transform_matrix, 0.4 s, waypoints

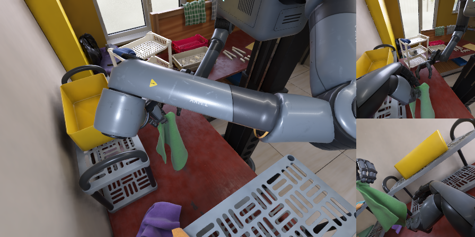R 383 45 204, 16 95 -27, 99 -17 0, 50, tips 17 14 123, 27 80 125, 6 80 124, -16 80 121. L 443 200 363, -51 -4 -86, -21 97 8, 1, tips 17 -41 122, 25 -58 125, 6 -58 124, -13 -53 121. Base. Camera 500 534 743, -19 -63 -75, -94 33 -3
right matrix: 0.043 0.986 0.162 0.383 0.263 -0.168 0.950 0.045 0.964 0.002 -0.267 0.204; gripper: 0.050; thumb: 0.017 0.014 0.123; index: 0.027 0.080 0.125; middle: 0.006 0.080 0.124; ring: -0.016 0.080 0.121
left matrix: -0.836 -0.207 -0.509 0.443 -0.219 0.975 -0.035 0.200 0.503 0.082 -0.860 0.363; gripper: 0.001; thumb: 0.017 -0.041 0.122; index: 0.025 -0.058 0.125; middle: 0.006 -0.058 0.124; ring: -0.013 -0.053 0.121
base: 0.000 0.000 0.000

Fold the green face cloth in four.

right matrix: 0.041 0.986 0.162 0.383 0.265 -0.167 0.950 0.045 0.963 0.004 -0.268 0.204
left matrix: -0.836 -0.206 -0.509 0.443 -0.219 0.975 -0.035 0.200 0.503 0.082 -0.860 0.363; gripper: 0.000; thumb: 0.019 -0.052 0.118; index: 0.024 -0.050 0.122; middle: 0.006 -0.054 0.122; ring: -0.013 -0.054 0.121
